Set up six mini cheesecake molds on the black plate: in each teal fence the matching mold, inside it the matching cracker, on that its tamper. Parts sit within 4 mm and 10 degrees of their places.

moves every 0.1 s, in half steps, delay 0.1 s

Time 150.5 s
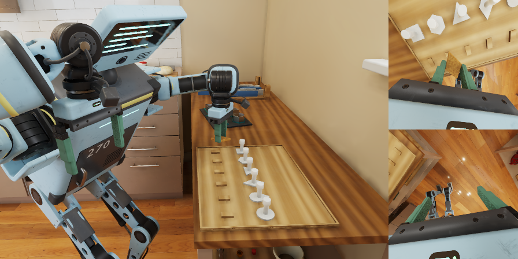C523 R447569369501600500450501414110e387544330 L519611475500600500447500415034e523574551

L503500611500504500500
L503500611
L502500609
L502500609502504499500
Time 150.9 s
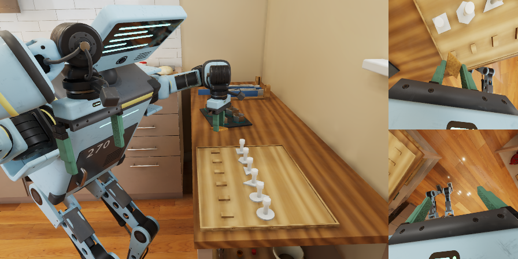C523 R447569369501600500450501414110e387544330 L520612502500600499445500416034e503574579

L503500611
L503500611501504502500e397496566
L502500609
L504500608500502500500
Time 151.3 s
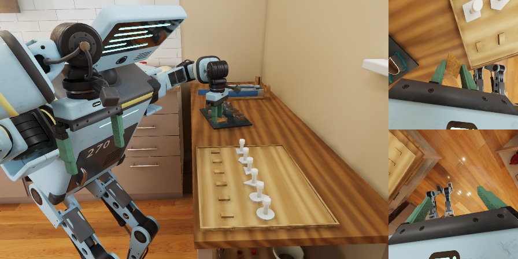C523 R447569368501600500450501414110e387544330 L520612523500600500443500418034e486573590

L503500611502504499500
L503498611e416500522
L503500611502502499500e422500516
L503500611502502499500e425488512
